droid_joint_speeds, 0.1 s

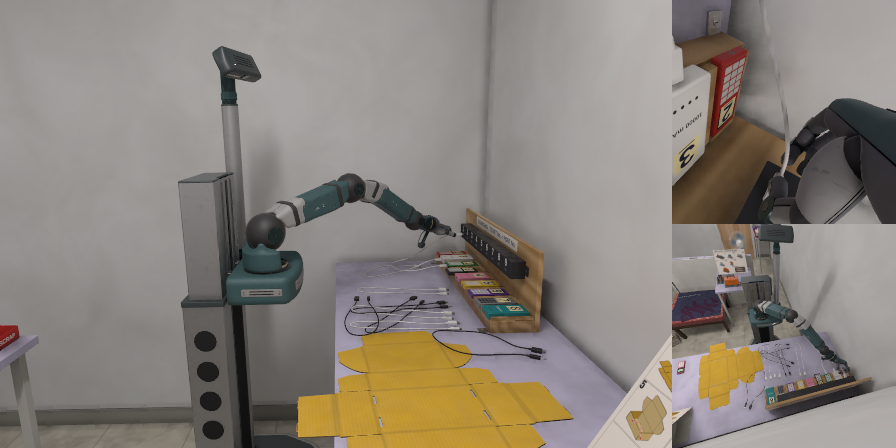R joints -40 67 55 -16 -78, 742 537 148, 94 2 -34, -2 100 0, 6, tips 17 31 107, 18 62 108, 6 43 74. Torso joints 590. Base. Camera 285 -1303 580, -2 98 -20, 100 1 -3

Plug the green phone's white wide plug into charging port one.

[0.00, -0.02, 0.05, -0.03, 0.00, 0.97, 0.000, 0.000, 0.000, 0.001, -0.024, 0.001, 0.000, 0.000, 0.000, 0.000, 0.000, 0.000, 0.00]
